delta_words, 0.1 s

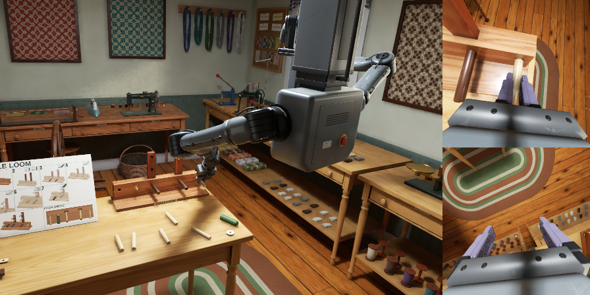R 515 407 1838, -13 99 7, -25 -10 96, 94. L -63 756 1647, -26 82 51, 89 1 45, 17. Base. Camera 836, 2 33 95, 100 -6 0

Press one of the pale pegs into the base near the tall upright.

R left 1 up 1 away 1 tipaway 0 L left 6 up 5 away 10 tipaway 1 tipleft 1 close 17 B500500500
